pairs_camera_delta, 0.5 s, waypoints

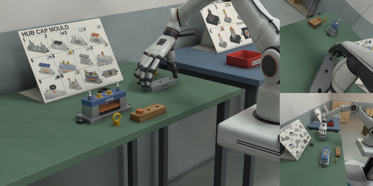R 92 -50 1985, -2 96 28, -66 20 -72, 136, tips 21 -32 165, 30 165 167, 6 165 168, -18 166 162, -40 162 135. Base. Camera 608, -1 -95 -32

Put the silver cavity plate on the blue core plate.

position x=+0 y=+11 z=+4 rotation rx=+0.5 ry=-0.8 rz=-0.3 thumb thumb_x=+0 thumb_y=+2 thumb_z=+1 index index_x=+0 index_y=-4 index_z=+2 middle middle_x=+0 middle_y=-3 middle_z=+2 ring ring_x=+0 ring_y=-2 ring_z=+2 little little_x=+0 little_y=-3 little_z=+2 | base forward=+0 left=+0 turn_left=+0.0
